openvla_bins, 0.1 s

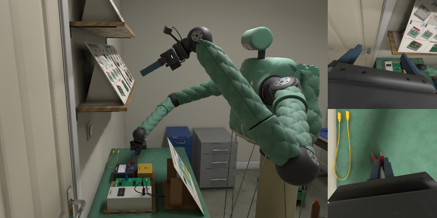R -189 316 1842, -14 70 70, 97 -4 24, 12. L -57 -140 932, -85 45 26, 15 -26 95, 110. Base. Camera 793, 0 -98 -22

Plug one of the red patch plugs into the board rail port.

130 114 114 107 130 123 0 128 128 128 128 128 128 255 128 128 128
